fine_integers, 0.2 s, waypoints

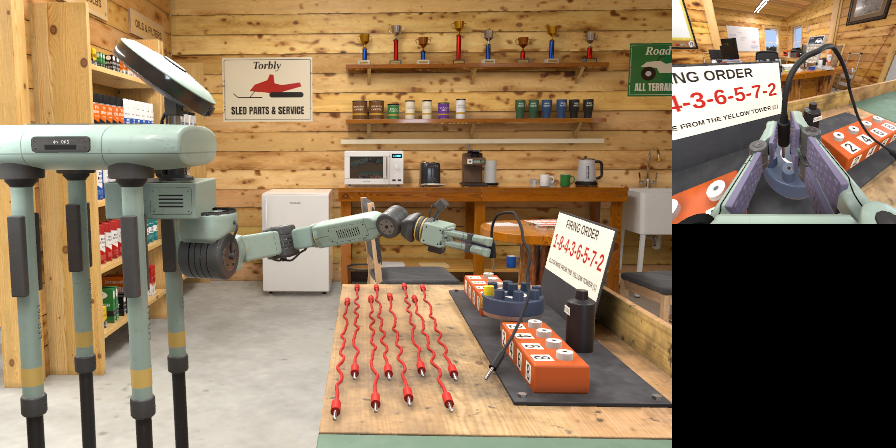R 875 45 198, 86 -47 -17, -48 -88 0, 15. Base. Camera 563 -1467 432, -3 99 -12, 100 3 0
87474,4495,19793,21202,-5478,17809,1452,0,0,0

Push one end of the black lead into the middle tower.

88374,3696,19693,20766,-6427,17095,3,1,-3,0
